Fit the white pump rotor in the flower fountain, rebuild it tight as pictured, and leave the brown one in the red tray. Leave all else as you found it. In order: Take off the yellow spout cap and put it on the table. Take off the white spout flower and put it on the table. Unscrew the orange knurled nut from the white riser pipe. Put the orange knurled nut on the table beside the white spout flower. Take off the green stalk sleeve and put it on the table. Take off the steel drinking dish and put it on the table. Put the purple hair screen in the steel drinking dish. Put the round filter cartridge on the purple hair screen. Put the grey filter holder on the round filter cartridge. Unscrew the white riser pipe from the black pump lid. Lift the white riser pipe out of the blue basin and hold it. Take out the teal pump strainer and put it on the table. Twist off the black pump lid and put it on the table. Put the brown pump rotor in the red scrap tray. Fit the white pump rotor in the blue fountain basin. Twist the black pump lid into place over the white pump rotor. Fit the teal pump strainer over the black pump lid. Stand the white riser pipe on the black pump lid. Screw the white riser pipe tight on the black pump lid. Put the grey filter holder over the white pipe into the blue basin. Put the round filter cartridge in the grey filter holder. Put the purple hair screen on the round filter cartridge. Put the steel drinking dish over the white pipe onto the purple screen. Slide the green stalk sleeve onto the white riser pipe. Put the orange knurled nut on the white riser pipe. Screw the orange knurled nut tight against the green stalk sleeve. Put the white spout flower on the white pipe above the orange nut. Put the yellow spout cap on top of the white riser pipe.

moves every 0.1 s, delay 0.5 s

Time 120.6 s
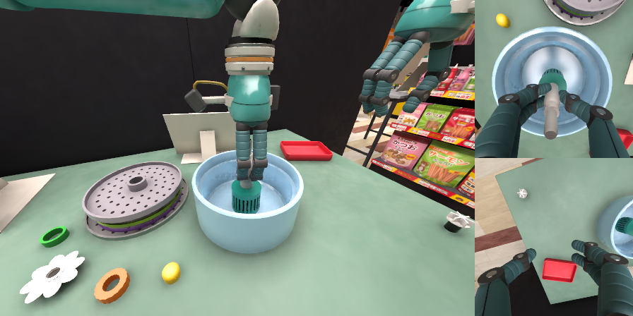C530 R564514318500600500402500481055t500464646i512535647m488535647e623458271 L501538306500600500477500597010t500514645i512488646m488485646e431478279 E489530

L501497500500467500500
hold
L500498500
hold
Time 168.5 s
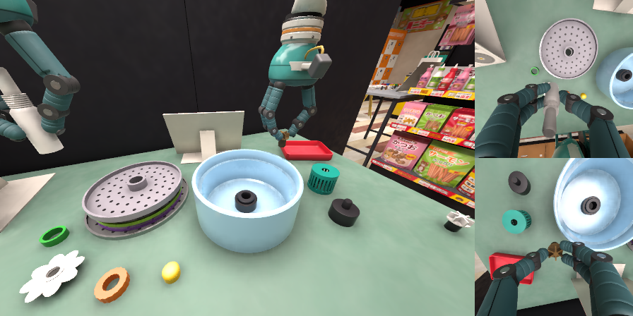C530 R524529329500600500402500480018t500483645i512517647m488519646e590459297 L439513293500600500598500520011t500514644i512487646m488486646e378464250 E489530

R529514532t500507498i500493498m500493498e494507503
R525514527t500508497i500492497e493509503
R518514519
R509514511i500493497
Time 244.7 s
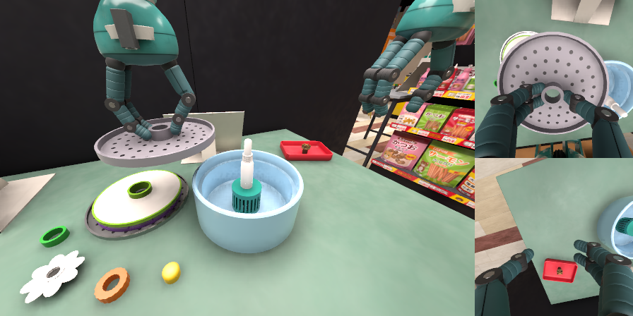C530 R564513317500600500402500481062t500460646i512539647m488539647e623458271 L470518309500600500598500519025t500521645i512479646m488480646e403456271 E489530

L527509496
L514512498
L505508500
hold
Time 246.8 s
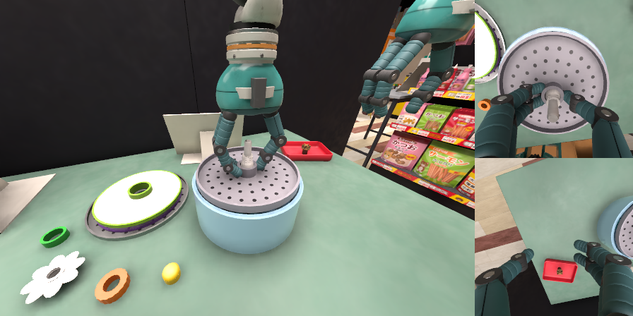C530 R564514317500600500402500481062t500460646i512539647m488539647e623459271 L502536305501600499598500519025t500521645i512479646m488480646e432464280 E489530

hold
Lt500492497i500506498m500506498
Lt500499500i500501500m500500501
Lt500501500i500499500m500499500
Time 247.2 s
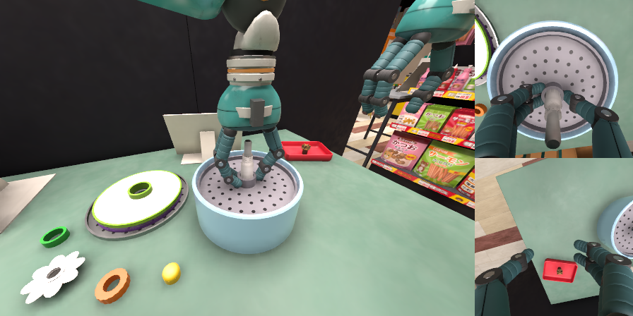C530 R564514317500600500402500481062t500460646i512539647m488539647e623459271 L502541305501600500598500519025t500521645i512479646m488480646e432467280 E489530

Lt500503500i500497500m500497500
L500501500t500503500i500496500m500496500
Lt500505500i500494500m500494500
Li500496500
Lt500503500m500495500
Lt500502500m500496500
hold
L500495500
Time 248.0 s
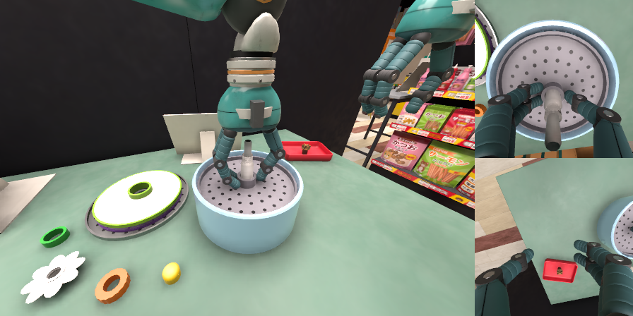C530 R564514317500600500402500481062t500460646i512539647m488539647e623459271 L502541305501600500598499519032t500525645i512475646m488476647e432468281 E489530

L500485500
L500475500m500501500
L500469500
L500466500
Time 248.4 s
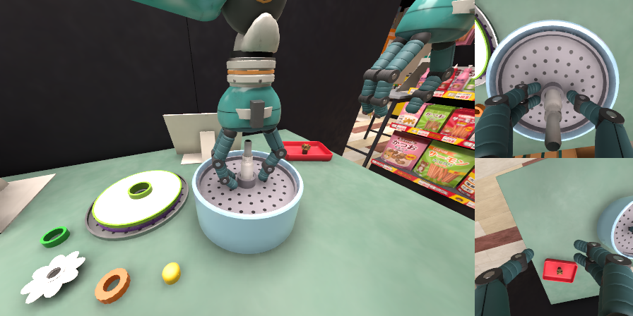C530 R564514317500600500402500481062t500460646i512539647m488539647e623459271 L502541305501600500598499519040t500529645i512472646m488471647e432468280 E489530

L500465500
L495467501t500509500i500491500m500492500
L486470502m500491500
L472481504t500508500i500492500
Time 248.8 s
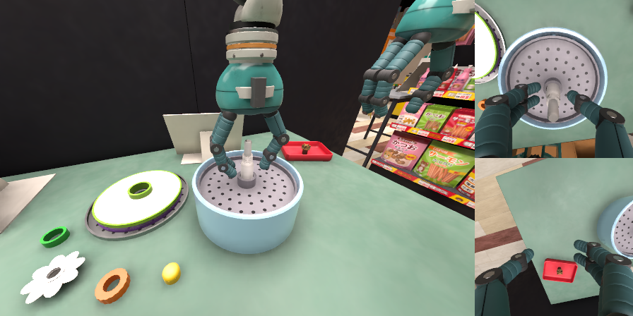C530 R564514317500600500402500481062t500460646i512539647m488539647e623459271 L502533305501600500598499519041t500529645i512472646m488471647e432464281 E489530

L459500506500500501500
L451514506
L451520506
L452524506
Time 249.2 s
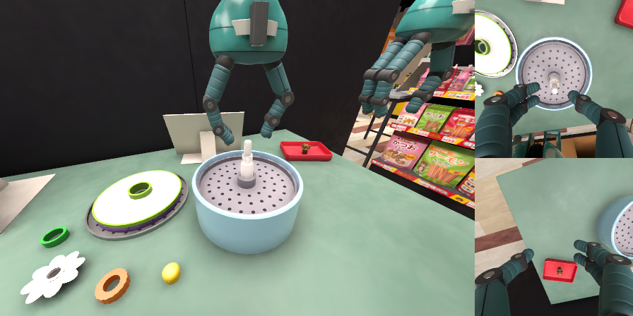C530 R565514317500600500402500481062t500460646i512539647m488539647e623459271 L501518305501600500598499519048t500533646i512468647m488468647e430456280 E489530

L454526505
L455528505
L456530506
L459530505
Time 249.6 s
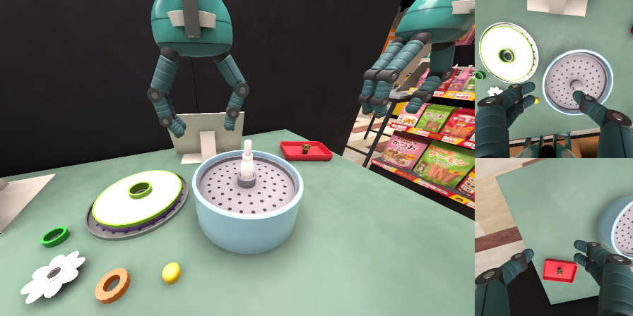C530 R564514317500600500402500481062t500460646i512539647m488539647e623459271 L482519308500600500598500519058t500538645i512463646m488463647e416455276 E489530

L464530504
L474527503
L485522502
L494514501e498503499
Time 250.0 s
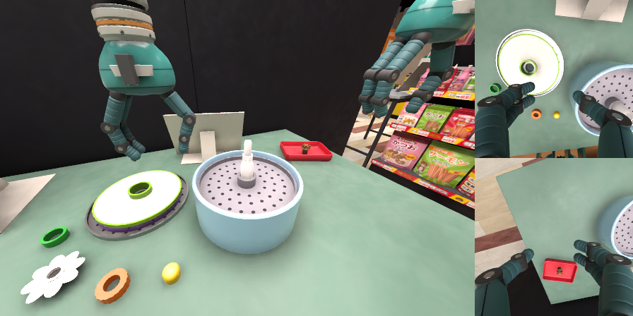C530 R564514317500600500402500481062t500460646i512539647m488539647e623459271 L462531310500600500598500519059t500539645i512463646m488463647e401461270 E489530

hold
L500500500
hold
hold
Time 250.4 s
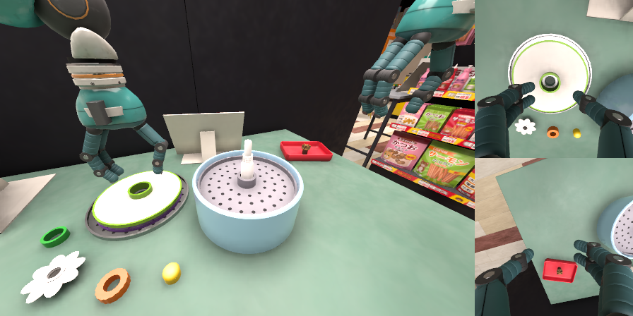C530 R564514317500600500402500481062t500460646i512539647m488539647e623459271 L448543312500600499598500519059t500539645i512463646m488463647e393467264 E489530

L500510500t500498500i500501500m500501500
L499518500t500494499i500505499m500505499
L499518500t500498500i500502500m500502500
L500512500t500493499i500506499m500506499
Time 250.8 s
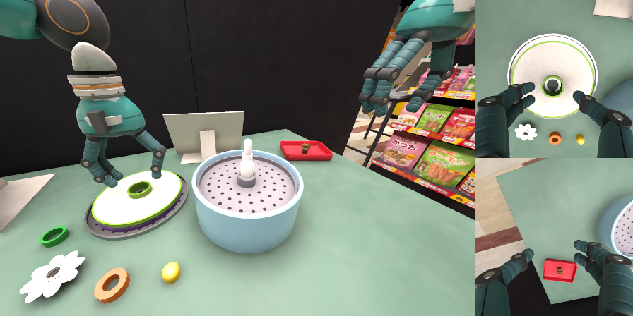C530 R564513317500600500402500481062t500460646i512539647m488539647e623458271 L447545312500600500598500519059t500539645i512463646m488463647e392468264 E489530

L501507500t500501501i500500501m500500501
hold
Li500498501
Lt500496500i500504500m500504500
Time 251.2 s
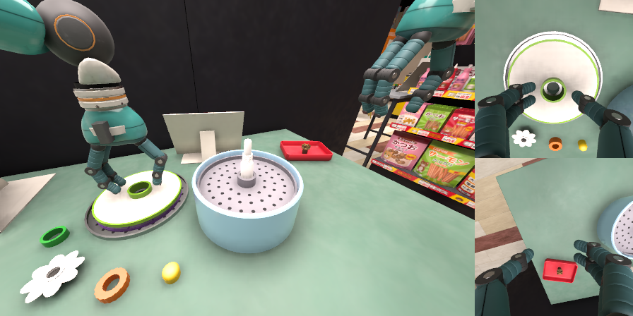C530 R564514317500600500402500481062t500460646i512539647m488539647e623458271 L447550312500600500598500519053t500535645i512465646m488465646e393470264 E489530

Lt500494500i500505500m500505500
hold
Lt500494500i500505500m500505500
Lt500494500i500505500m500505500
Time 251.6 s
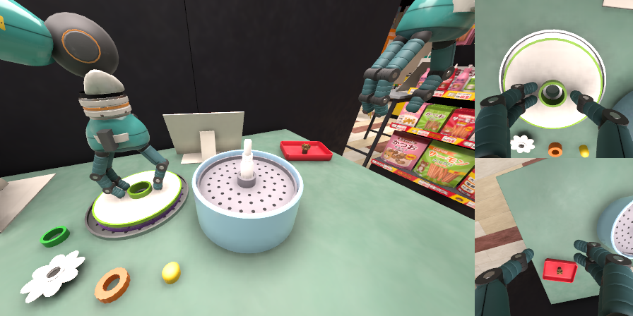C530 R565514317500600500402500481062t500460646i512539647m488539647e623458271 L447552312500600500598500519052t500535646i512467647m488466647e393472264 E489530

Lt500494500i500505500m500505500
L499502499t500499500i500501500m500505500
Lt500496498i500503499m500502499
Lt500490497i500506499m500505499
Lt500485496i500509498m500509498
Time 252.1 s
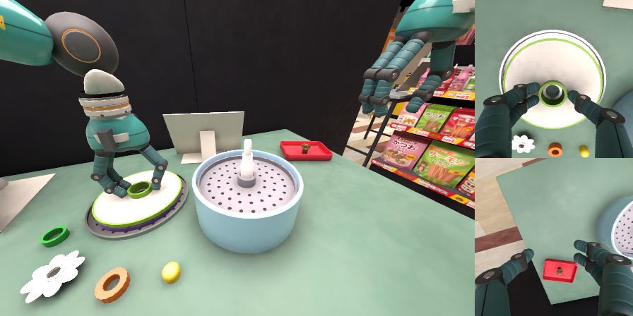C530 R564514317500600500402500481062t500460646i512539647m488539647e623458271 L447552312500600500598500519042t500530646i512471647m488470647e393472264 E489530

Lt500485496i500509498
Li500510498m500510498
hold
hold
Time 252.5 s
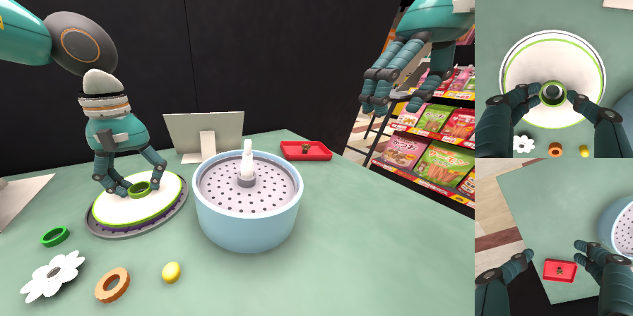C530 R564514317500600500402500481062t500460646i512539647m488539647e623458271 L447552312500600500598500519039t500528646i512473647m488472647e393472264 E489530

L500491500
L501479500
L505464500t500491497i500507498m500507498
L511456498
L520454498
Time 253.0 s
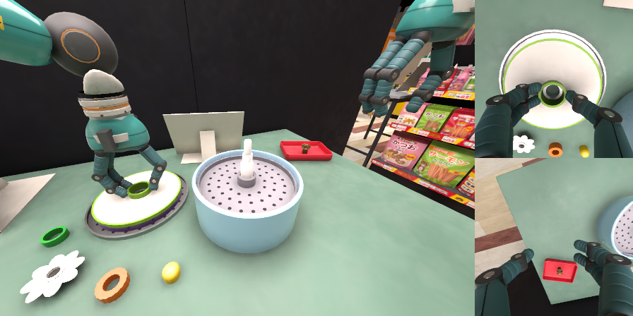C530 R564513317500600500402500481062t500460646i512539647m488539647e623458271 L447552312500600500598500519036t500526645i512474646m488473646e393472264 E489530

L529456497m500507499
L537461496
L542465495
L546472494500499500500e531483516
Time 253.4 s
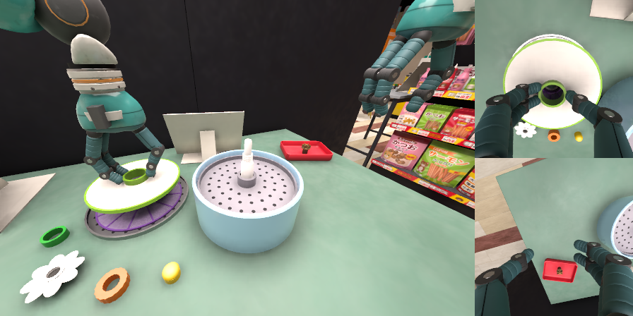C530 R564513317500600500402500481062t500460646i512539647m488539647e623458271 L449541312500600500598500519036t500526645i512473646m488472646e393467264 E489530

L549477494
L552483494
L552488495
L550495495
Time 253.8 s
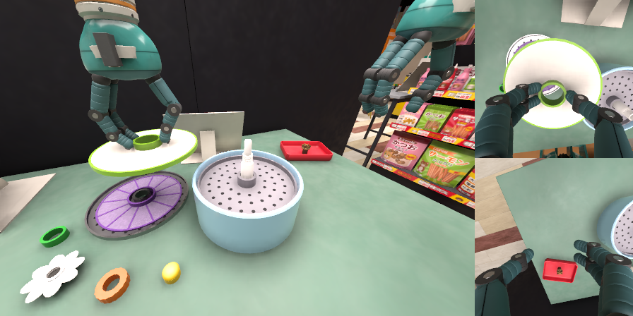C530 R564513317500600500402500481062t500460646i512539647m488539647e623458271 L462522310500600500598500519036t500526645i512473646m488472646e398458268 E489530

L545500495
L531506496
L517510498
L507508499
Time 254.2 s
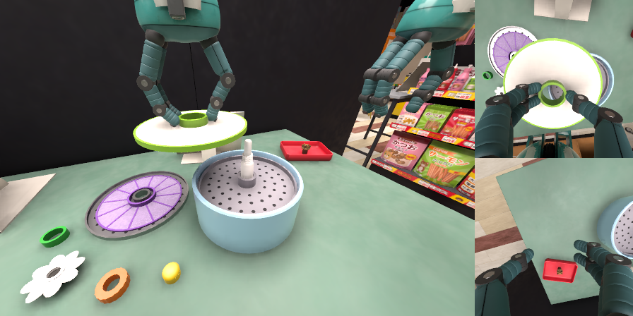C530 R564514317500600500402500481062t500460646i512539647m488539647e623458271 L484513307500600500598500520036t500526645i512473646m488472647e414452275 E489530

hold
L500500500
hold
L500502500
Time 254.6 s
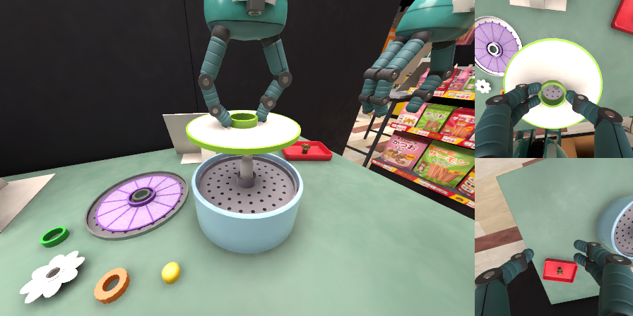C530 R564514317500600500402500481062t500460646i512539647m488539647e623458271 L501514305499600500598501520036t500526645i512473646m488472647e430452280 E489530

L500509500
L500518500
L500524500
L500526499
L500526500
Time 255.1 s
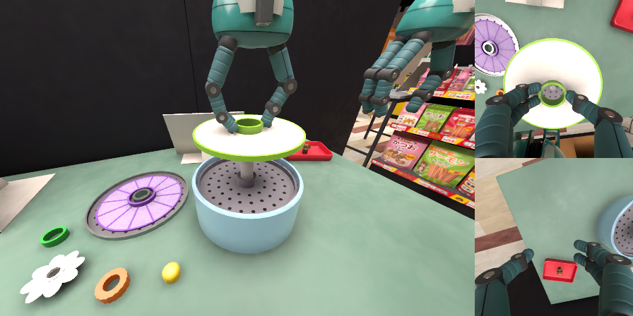C530 R564514317500600500402500481062t500460646i512539647m488539647e623458271 L502515305500600500598500520036t500526645i512473646m488472647e432453280 E489530

L500526500
L500524500
L500522500
L500517500
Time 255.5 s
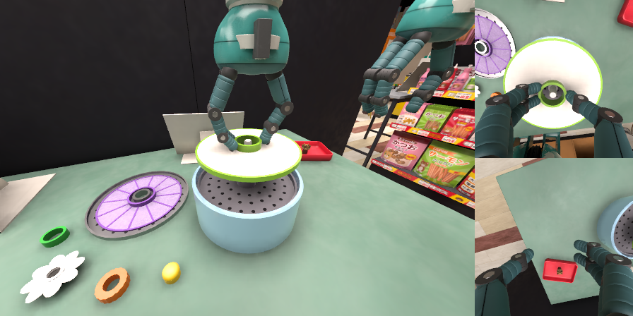C530 R564514317500600500402500481062t500460646i512539647m488539647e623458271 L502524305500600500598500520036t500526645i512473646m488472647e432457280 E489530

L500511499
L500505500
hold
Li500508498m500508498
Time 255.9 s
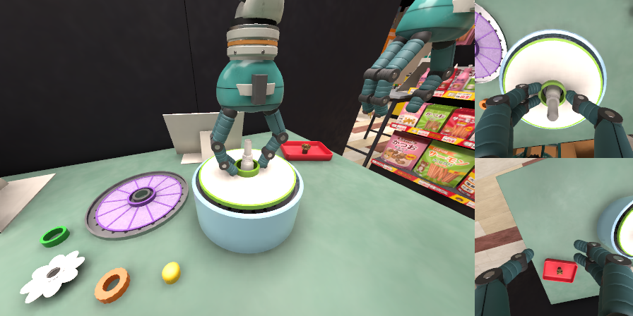C530 R564514317500600500402500481062t500460646i512539647m488539647e623458271 L502535305500600500598500520036t500526645i512473646m488472647e432464281 E489530

Lt500489497i500509498m500509498
L500500500t500487497i500510498m500510498
hold
hold
hold
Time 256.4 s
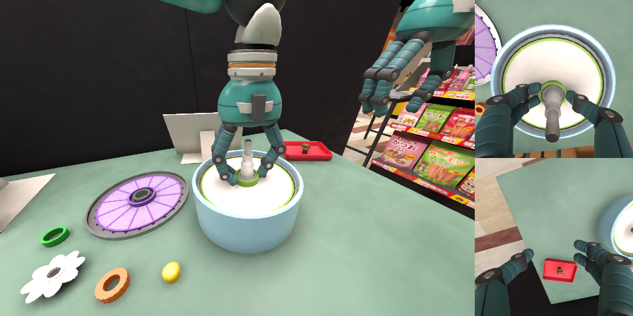C530 R564514317500600500402500481062t500460646i512539647m488539647e623458271 L502539305500600500598500520036t500527645i512474646m488473646e433467281 E489530

Lt500489497i500508498m500508498
Lt500496499i500503499m500504499
Lt500501500i500499500m500499500
Lt500502500i500498500m500498500
Lt500503500i500497500m500497500
Lt500504500i500496500m500496500
Lt500507500i500494500m500493500
Lt500505500i500493500m500493500
Li500494500m500494500
Lm500496500
hold
L500492500
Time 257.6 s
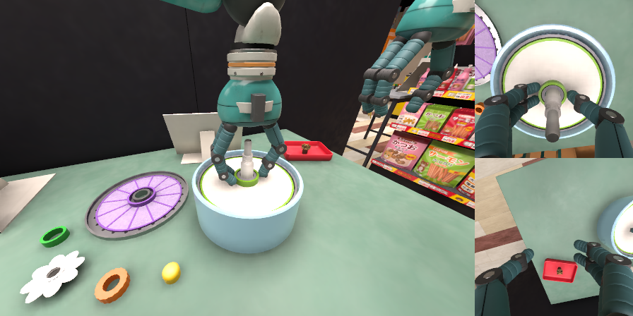C530 R564514317500600500402500481062t500460646i512539647m488539647e623458271 L502539305500600500598500520042t500530646i512471646m488470646e433467281 E489530

L500482500m500501501
L500473501i500502501m500504501
L500468500i500503500m500504500
L500465500
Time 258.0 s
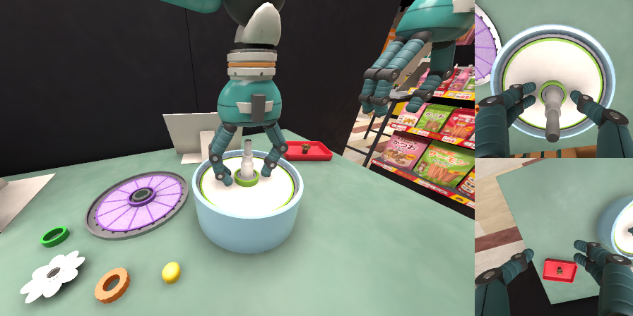C530 R564514317500600500402500481062t500460646i512539647m488539647e623458271 L502539305500600500598500520053t500534646i512465646m488463646e433467281 E489530

L499466500t500503500i500499500m500498500
L487471502t500509500i500491500m500491500
L472480503
L459494504m500494500
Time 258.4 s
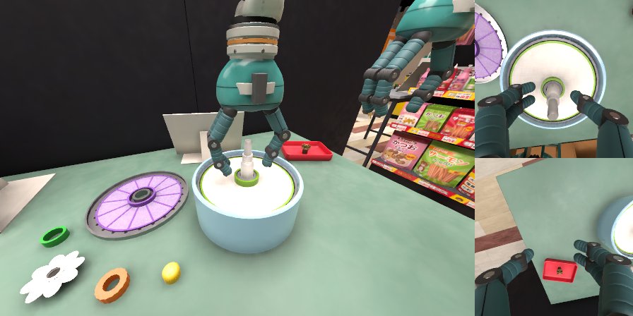C530 R564514317500600500402500481062t500460646i512539647m488539647e623458271 L502532305500600500598500520054t500535646i512464646m488463647e432463281 E489530

L451508506
L449516506i500499500
L450520505
L452524505
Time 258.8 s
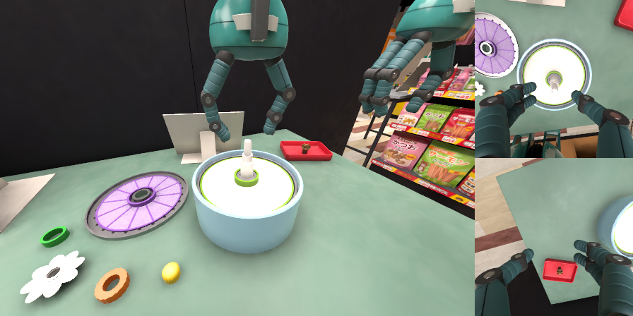C530 R565514317500600500402500481062t500460646i512539647m488539647e623458271 L500517306500600500598500520057t500537646i512464647m488463647e429455280 E489530

L454527505
L457530505
L459533505
L465536504
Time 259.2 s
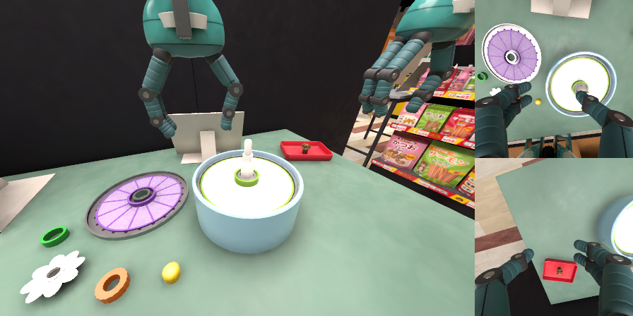C530 R564514317500600500402500481062t500460646i512539647m488539647e623458271 L480519308500600500598500520069t500543646i512457647m488458647e412456275 E489530

L473537503
L484532502e495512496
L493524501
L499512500
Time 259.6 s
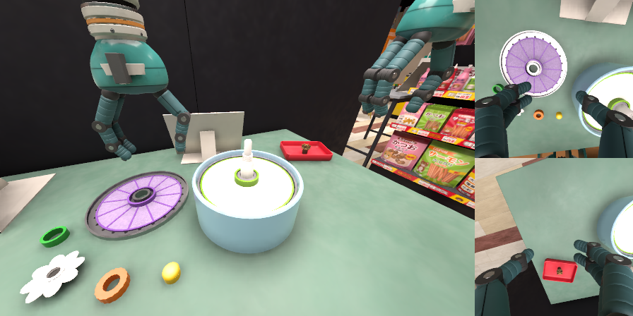C530 R564514317500600500402500481062t500460646i512539647m488539647e623458271 L459530310500600500598500520069t500543646i512457647m488458647e398462268 E489530

L500504500
hold
hold
L501506499t500498500i500503500m500502500
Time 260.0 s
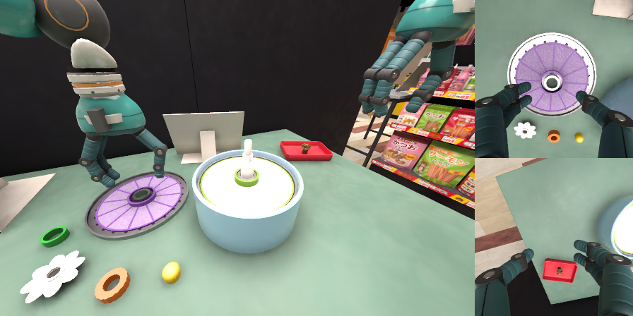C530 R564514317500600500402500481062t500460646i512539647m488539647e623458271 L447546312500600500598500520069t500543646i512457647m488458647e392469264 E489530

L501512499t500497500i500502500
L500514499t500493500i500505500m500505500
L500513500500501500500t500498500i500502500m500502500
L500512500t500501500i500501500
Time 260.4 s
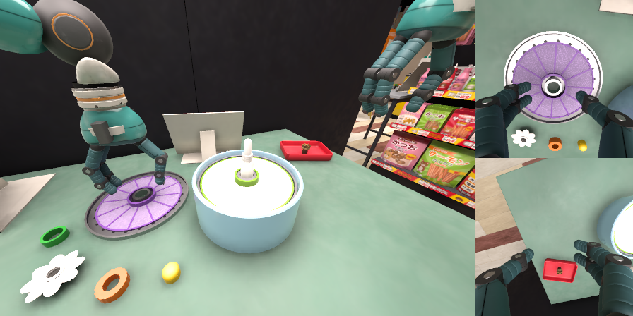C530 R564513317500600500402500481062t500460646i512539647m488539647e623458271 L447549312500600500598500520069t500543646i512457647m488458647e392470264 E489530

L500508500t500502500
L500504500
hold
hold
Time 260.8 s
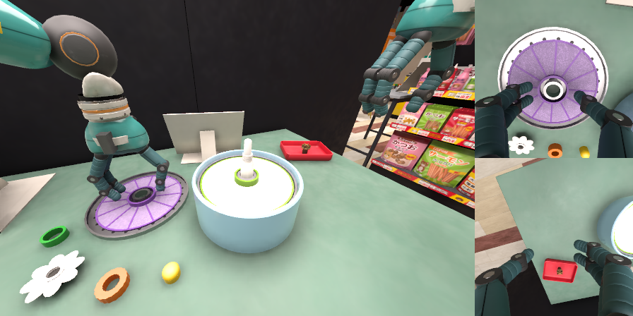C530 R564513317500600500402500481062t500460646i512539647m488539647e623458271 L447554311500600500598500520062t500539646i512460647m488460647e393472264 E489530

Lt500496500i500504500m500504500
Lt500495500i500505500m500505500
hold
Lt500495500i500505500m500505500
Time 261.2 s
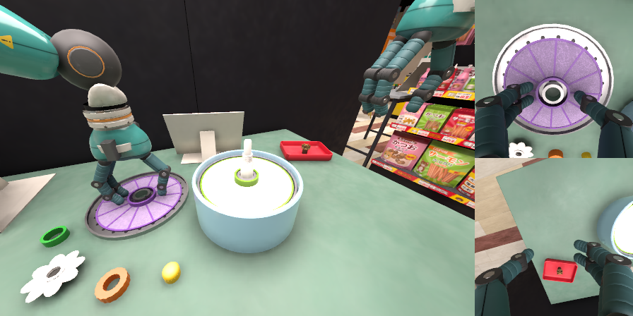C530 R564513317500600500402500481062t500460646i512539647m488539647e623458271 L447556311500600500598500519063t500540646i512461646m488461646e394474264 E489530

Lt500495499i500505500m500505500
Li500505500
Lt500495500i500505500m500505500
Lt500500501
Li500505500m500505500
Lt500501500i500501500m500505500
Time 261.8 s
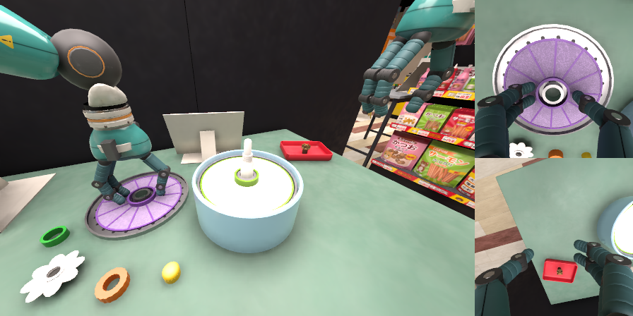C530 R564514317500600500402500481062t500460646i512539647m488539647e623458271 L447556312500600500598500519057t500537646i512464646m488463646e394474264 E489530

Li500499500
Li500499500m500501500
Lt500495499i500503500m500502500
Lt500490498i500506499m500506499
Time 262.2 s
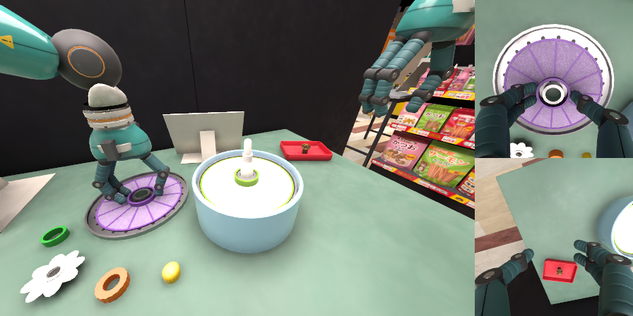C530 R564513317500600500402500481062t500460646i512539647m488539647e623458271 L447556312500600500598500519050t500533645i512467646m488466646e394474264 E489530

Lt500487498i500509499m500509499
Lt500489498
Lt500489498i500509499m500509499
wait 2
L500493499
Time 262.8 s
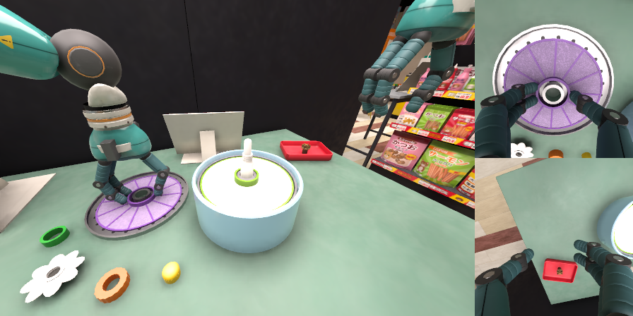C530 R564513317500600500402500481062t500460646i512539647m488539647e623458271 L447556312500600500598500519047t500532645i512468646m488468646e394474264 E489530

L500483499
L502469501
L505462500
L511457499
L518456497
L527458497
L533463496
